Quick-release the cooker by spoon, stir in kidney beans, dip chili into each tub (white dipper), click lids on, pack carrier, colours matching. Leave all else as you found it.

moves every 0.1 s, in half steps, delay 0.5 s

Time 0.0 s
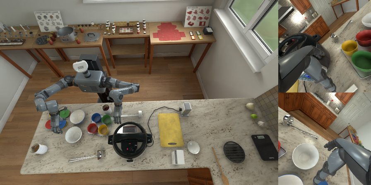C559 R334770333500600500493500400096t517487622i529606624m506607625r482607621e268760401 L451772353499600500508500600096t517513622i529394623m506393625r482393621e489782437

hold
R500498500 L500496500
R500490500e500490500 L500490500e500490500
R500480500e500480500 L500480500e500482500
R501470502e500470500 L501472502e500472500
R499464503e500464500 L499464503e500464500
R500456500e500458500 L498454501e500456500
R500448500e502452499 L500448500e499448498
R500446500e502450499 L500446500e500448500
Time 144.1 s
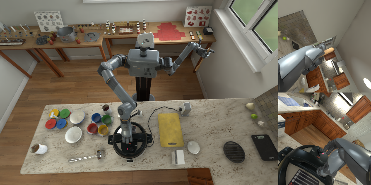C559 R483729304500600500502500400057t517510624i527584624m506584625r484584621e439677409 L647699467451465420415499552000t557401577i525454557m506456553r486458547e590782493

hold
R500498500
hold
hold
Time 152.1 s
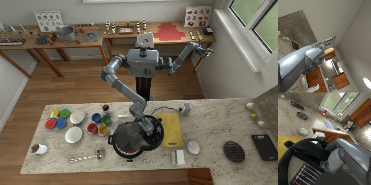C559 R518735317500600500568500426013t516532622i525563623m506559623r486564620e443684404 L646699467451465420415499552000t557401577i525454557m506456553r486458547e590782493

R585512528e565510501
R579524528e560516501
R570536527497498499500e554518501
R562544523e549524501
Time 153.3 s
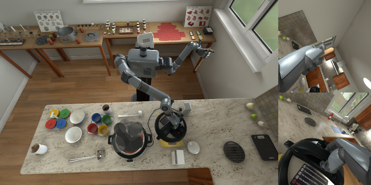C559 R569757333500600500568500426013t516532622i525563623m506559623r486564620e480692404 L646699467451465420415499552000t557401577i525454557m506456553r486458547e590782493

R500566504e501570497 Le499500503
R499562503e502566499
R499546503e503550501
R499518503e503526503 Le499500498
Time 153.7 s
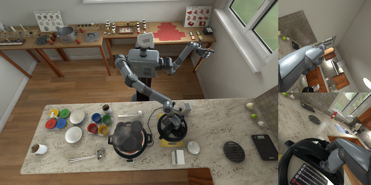C559 R576775336500600500569500427013t517532622i525563624m506558623r486564620e486704403 L646699467451465420415499552000t557401577i525454557m506456553r486458547e590782493

Re500508500 Le502502499
R499490503
hold
hold
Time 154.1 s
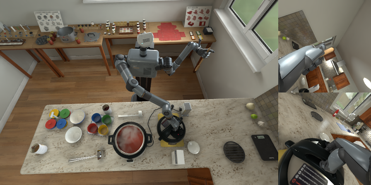C559 R576790337500600500569500427013t517532622i525563624m506558623r486563620e486719403 L646699467451466420415499552000t557401577i525454557m506456553r486458547e590782493

hold
R499490503
R497488503
hold
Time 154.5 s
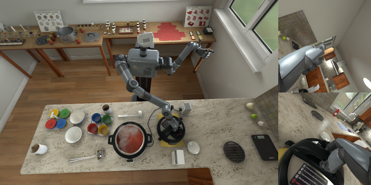C559 R577792337500600500569500427013t517532622i525563624m506558623r486563620e486723403 L646699467451465420415499552000t557401577i525454557m506456553r486458547e590782493

R497490503
hold
hold
hold
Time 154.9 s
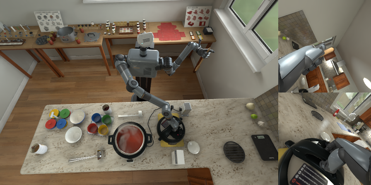C559 R577792337500600500569500427013t517532622i525563624m506558623r486563620e486723403 L646699467451465420415499552000t557401577i525454557m506456553r486458547e590782493

R498496501
R499500503
R499502503
R501500502
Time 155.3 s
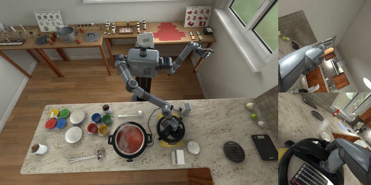C559 R576792337500600500569500427013t517532622i525563624m506558623r486563620e485723403 L646699467451465420415499552000t557401577i525454557m506456553r486458547e590782493

R501500502
R499502503
R499502503
R499502503
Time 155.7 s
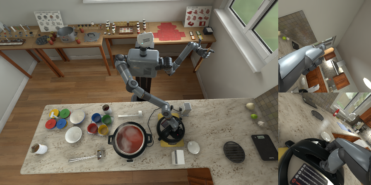C559 R576793337500600500569500427013t517532622i525563624m506558623r486563620e485723403 L646699467451465420415499552000t557401577i525454557m506456553r486458547e590782493

R501502502
R498502501
R498500501
R499502503t504528489m500498500r500494498
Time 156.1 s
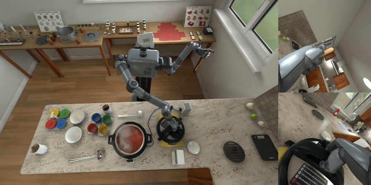C559 R576795337500600500569500427013t517532622i525563624m506558623r486563620e486725403 L646699467451465420415499552000t557401577i525454557m506456553r486458547e590782493

R499504503
R498492501
hold
hold
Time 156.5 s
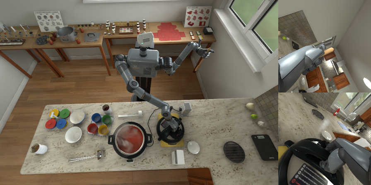C559 R576797337500600500569500427012t517532622i525563623m506558623r486563620e487726404 L646699467451465420415499552000t557401577i525454557m506456553r486458547e590782493

hold
hold
hold
Rt504527490m500498499
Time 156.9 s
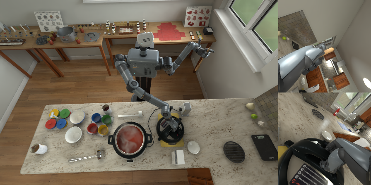C559 R576797337500600500569500427012t517532622i525562623m506558624r486563620e487726404 L646699467451465420415499552000t557401577i525454557m506456553r486458547e590782493

R501500502t502513496i499491497m500499499r500497499
Rt500500499i500499500m500501500r500501500
R499498503501502502500t500499500i500501500
Rt500499500i500501500m500502500r500502500
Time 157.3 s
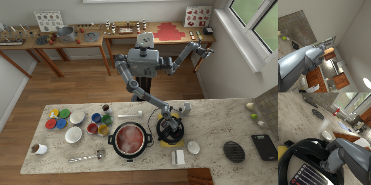C559 R576797337500600500569500427012t517532622i525562623m506558624r486563620e486726404 L646699467451465420415499552000t557401577i525454557m506456553r486458547e590782493

R498500501500500500500t500499500i500501500m500503500r500502500
Rt500498500i500502500m500504500r500503500
Rt500490501i501511501m500513501r499509500
Rt500484501i502519501m500516501r499513501
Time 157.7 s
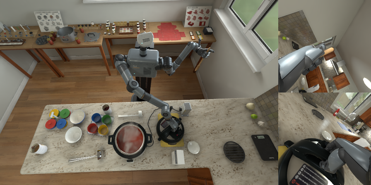C559 R576797337501600500569499427015t517530622i525564624m506559624r486564620e487726404 L646699467451465420415500552000t557401577i525454557m506456553r486458547e590782493

Rt500484501i502518501m500517501r499514501
Ri501508500m500512500r499510500
R500498500i500501500
Rr500502500
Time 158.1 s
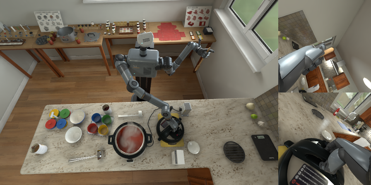C559 R576797337500600500568500427020t517528622i525567624m506563624r486567620e487726404 L646699467451465420415500552000t557401577i525454557m506456553r486458547e590782493

hold
hold
hold
hold
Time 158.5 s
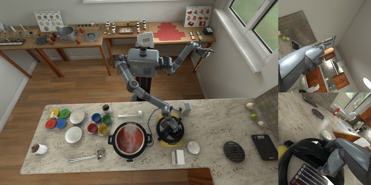C559 R576797337500600500568500427056t517511624i527585625m506582625r484583621e487726404 L646699467451465420415499552000t557401577i525454557m506456553r486458547e590782493

hold
R500502500
hold
hold
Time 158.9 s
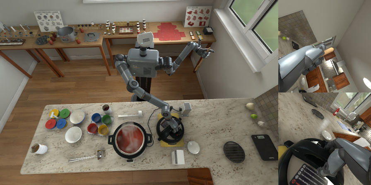C559 R576797337500600500568500427057t517510624i527584625m506584624r484584621e487726404 L646699467451465420415500552000t557401577i525454557m506456553r486458547e590782493

hold
R500494500 L500494500
R500480500e500480500 L500480500e500482500
R500462500e500462500 L498464501e500464500
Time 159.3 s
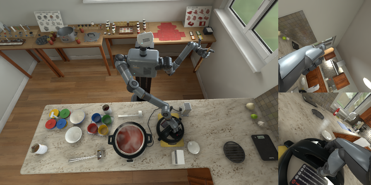C559 R576797337500600500568500427057t517510624i527584625m506584624r484584621e487726404 L646699467451465420415500552000t557401577i525454557m506456553r486458547e590782493

R498450501e499454498 L498452501e501454502
R498450501e497454499 L498450501e503454503
R498454501e499454498 L498452501e503456503
R500460500e500458500 L500458500e500460500
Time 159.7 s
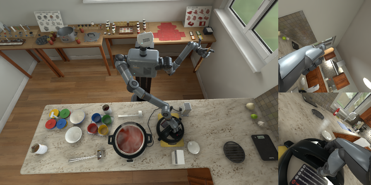C559 R576796337500600500568500427057t517510624i527584625m506584624r484584621e487726404 L646698467451465420415499552000t557401577i525454557m506456553r486458547e590781493

R500470500e503466503 L500468500e494464496
R500486500e504482505 Le493476494
hold
hold
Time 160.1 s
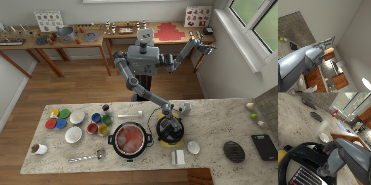C559 R576786337500600500568500427057t517510624i527584625m506584624r484584621e487717404 L646688467451465420415500552000t557401577i525454557m506456553r486458547e590773493

hold
hold
R477494513499502492500t500498500i500502500m500503500r500502500
R450490527499506485500
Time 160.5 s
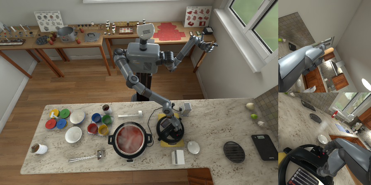C559 R576781337500600500568500427057t517510624i527584625m506584624r484584621e487710404 L646683467451465420415500552000t557401577i525454557m506456553r486458547e590765493

R433490532499506481500t500499500i500501500m500501500r500501500
R421492541500508477500t500496500i500503500m500503500r500504500
R408490550500510472500t500499500i500501500m500500501r500501500e347524492
R400488557501512470500t500494500i500505500m500505500r500505500e339544514
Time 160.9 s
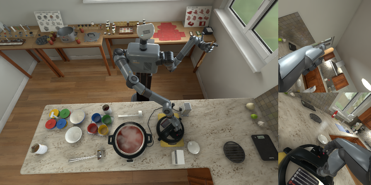C559 R576781337501600500568499427058t517510624i527584625m506584624r484584621e487710404 L646683467451465420415499552000t557401577i525454557m506456553r486458547e589765493

R396488559501512468500t500499500i500501500m500501500r500501500e343560538
R393488557499512468500t500494500i501505500m500505500r500505500e350568561
R393490557499510468500t500498500i500501500m500501500r500501500e361570580
R395490557499512468500t500494500i501506500m500506500r499506500e374566597
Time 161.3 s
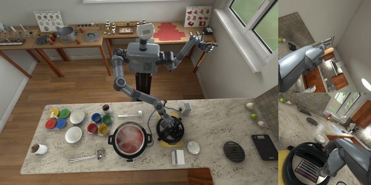C559 R562779345515599498563488423064t517507624i527587625m506587625r484587621e462708397 L646683467451465420415500552000t557401577i525454557m506456553r486458547e590765493

R395492557499512468500t500497500i500503500m500501500r500501500e385560614
R395494557499512468500t500494500i501506500m500506500r499506500
R395492557499512468500t500497500i500503500m500502500r500502500
R399496555499512470500t500495500i501506500m500507500r499507500
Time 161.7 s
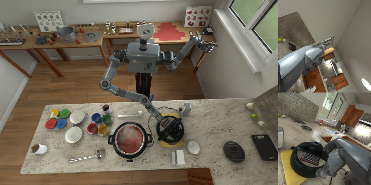C559 R541776357537593494551474418072t517502624i528591625m506591625r483591621e429720404 L646683467451465420415500552000t557401577i525454557m506456553r486458547e589765492

R407500553498512473500e454538656
R412504550499512475500t501497500m500505500e477536659
R417510546500512477500t501498500i500501500r500503500e504544668
R419514546498514477500t500498500i500501500m500502500e530548675
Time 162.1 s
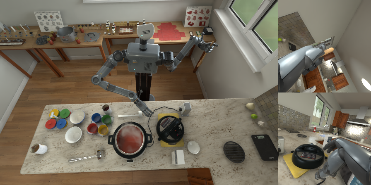C559 R520773369557581488536462415083t516497624i528596625m506596625r483596621e405734428 L646683467451465420415500552000t557401577i525454557m506456553r486458547e590765493

R414516550497516475500t500498499i500502499m500502499r500502500
R407524553499518475500t500499500i500501500
R401530555497522475500t500499500i500502500r500501500
R399534555496524474500m500501500
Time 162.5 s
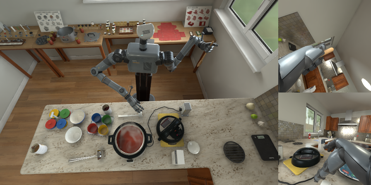C559 R501771380571568482520456413093t517492623i529601625m506602625r483601621e394742461 L646683467451465420415500552000t557401577i525454557m506456553r486458547e590765493

R402538557496526474500
R404542556496528474500
R404544556496528474500
R404546556497528475500
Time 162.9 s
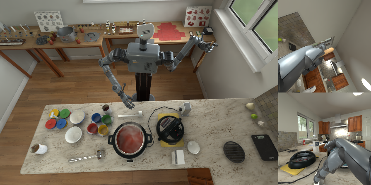C559 R483774390579554472501452412096t517490623i529603624m506604624r482603621e405751498 L646683467451465420415500552000t557401577i525454557m506456553r486458547e590765493

R405546555497528475500
R407544553497528475500e554502518
R410540545499528475500
R415534534502528476500
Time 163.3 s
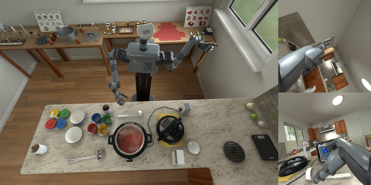C559 R463780401581537454475451416096t517489623i529602625m506604624r482604621e426750523 L646683467451465420415500552000t557401577i525454557m506456553r486458547e590765493

R420528522505528479500
R426522507509528479500
R433514491514528480500
R440506478519528482500
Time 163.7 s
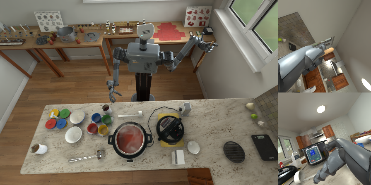C559 R442789411575521438451456425096t517489623i529602625m506604624r482604621e439749530 L646683467451465420415500552000t557401577i525454557m506456553r486458547e590765493

R446498465521526483500
R449494455524526484500
R449492449526526484500
R450492448526526484500
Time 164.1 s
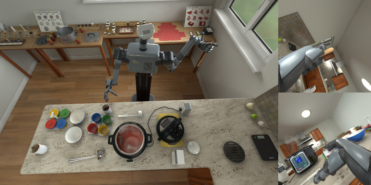C559 R425794414564513424430469435096t517489623i529602625m506604624r482604621e444750531 L646683467451465420415500552000t557401577i525454557m506456553r486458547e590765493

R464492462519520488500
R485496482
hold
R501500502501500502500
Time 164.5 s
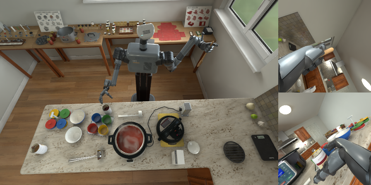C559 R413794406551519416416488446096t517489623i529602625m506604624r482604621e446752530 L646683467451465420415500552000t557401577i525454557m506456553r486458547e590765493

hold
R507512480
R518532452t500501500i500501500m500499500r500499500
R528536438
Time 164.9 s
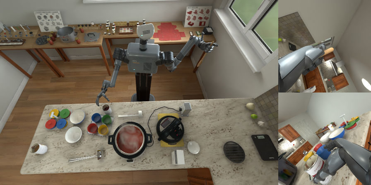C559 R407793399544525414411500455096t517489623i529602625m506604624r482604621e446755527 L646683467451465420415500552000t557401577i525454557m506456553r486458547e590765493

R529526440t500501500i500499500m500498500r500499500
R527514447i500499500m500499500
R526510450
R518506463i500501500
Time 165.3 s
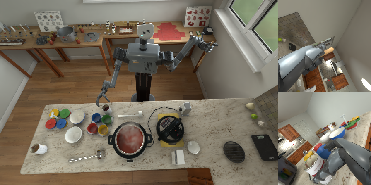C559 R408794396543526414411500455096t517489623i529602625m506604624r482604621e446756525 L646683467451465420415500552000t557401577i525454557m506456553r486458547e590765493

R509502484
R501502497502500499500
Rt500501501i500499500m500499500
Rt500508501i500495500m500494500r500496500
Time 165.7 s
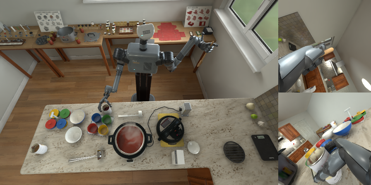C559 R414800384543526414411499455095t517491623i529601625m506603624r482603621e450764515 L646683467451465420415499552000t557401577i525454557m506456553r486458547e590765493

Rt500504501
Rt500501500i500496499m500494500r500496500
Ri500495500m500494500r500496500
Ri499494500m500494500r500496500
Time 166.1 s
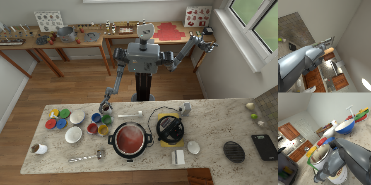C559 R416800380544526414411500455095t517491623i529602625m506603624r482603621e451767511 L646683467451465420415500552000t557401577i525454557m506456553r486458547e590765493

Ri499494500m500495500r500496500
Ri499495500m500495500r500496500
Ri499494500m500495500r500496500
Ri499494500m500495500r500496500
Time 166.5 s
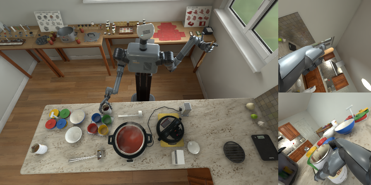C559 R416800380543526414411500455086t517494623i528596624m506596624r483598621e451767511 L646683467451465420415500552000t557401577i525454557m506456553r486458547e590765493

Ri499494500m500495500r500495500
Ri499495500m500495500r500495500
Ri499495500m500495500r500495500
Ri500495500m500501500r500495500
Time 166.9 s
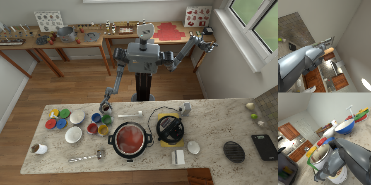C559 R416800380543526414411500455079t517493623i527589625m506589624r483593621e451767511 L646683467451465420415500552000t557401577i525454557m506456553r486458547e590765493

Ri500495500r500495500
Rt500509502i500498500m500498500r501492500
Rt501520502i500493499m500494499r500498500
Rt501531502i499488498m500491499r500497499
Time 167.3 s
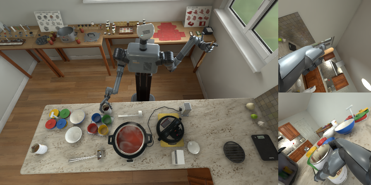C559 R416800380543526414411500455073t517493623i527582625m506584624r484587621e451767511 L646683467451465420415500552000t557401577i525454557m506456553r486458547e590765493

Ri499486498r500496499
Rt500523501i499485498m500491499
Rr500494500
hold
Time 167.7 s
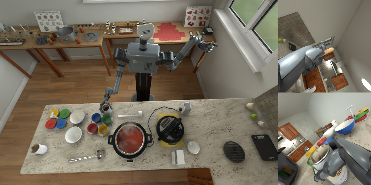C559 R416800380544526414411500455070t517494623i526579625m506583624r484582621e451767511 L646683467451465420415500552000t557401577i525454557m506456553r486458547e590765493

Rm500491498
hold
R498480501
R498450501
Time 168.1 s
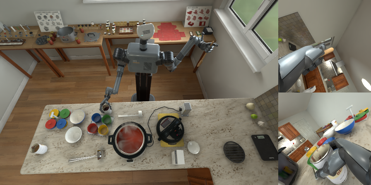C559 R416800380543526414411500455063t517501624i527579624m506583625r484584621e451767511 L646683467451465420415500552000t557401577i525454557m506456553r486458547e590765493

R497426499
R500418500
R507420491499500503500
R517426478500500504500
